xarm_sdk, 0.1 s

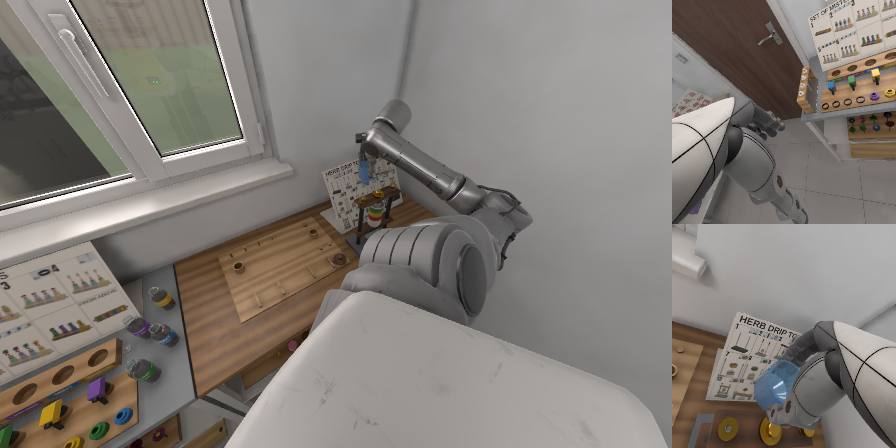R 270 -765 363, 1 -1 -100, 56 -83 1, 49, tips 13 18 134, 26 83 135, 7 83 135, -11 47 60. L 451 510 372, 0 0 -100, -100 0 0, 104, tips 9 10 133, 25 -112 135, 6 -113 135, -11 -113 131. Base. Head -66 44. Camera 85 -76 775, 29 -66 -70, -91 -40 0
right.set_servo_cartesian([269.9, -764.9, 363.0, 179.4, -0.2, 34.1])
right.set_gripper_position(398)
right.move_thumb(13.2, 18.0, 134.1)
right.move_index(25.8, 82.8, 135.2)
right.move_middle(6.8, 82.7, 135.4)
right.move_ring(-10.7, 46.7, 60.4)
left.set_servo_cartesian([450.9, 509.9, 372.5, -179.9, 0.1, -90.1])
left.set_gripper_position(850)
left.move_thumb(8.8, 10.0, 133.1)
left.move_index(24.9, -112.4, 134.9)
left.move_middle(6.5, -112.6, 135.3)
left.move_ring(-11.3, -113.3, 131.3)
base.move(0.0, 0.0, 0.0)
head.move(-66.1, 44.1)

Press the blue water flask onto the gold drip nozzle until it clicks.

right.set_servo_cartesian([229.4, -771.3, 365.2, 180.0, 0.3, 32.1])
right.set_gripper_position(276)
right.move_thumb(15.2, 36.0, 131.1)
right.move_index(24.5, 73.0, 134.5)
right.move_middle(6.8, 74.7, 133.4)
right.move_ring(-10.7, 46.8, 60.4)
left.set_servo_cartesian([451.1, 509.7, 372.5, -180.0, 0.1, -90.1])
base.move(-0.1, 0.0, 0.0)
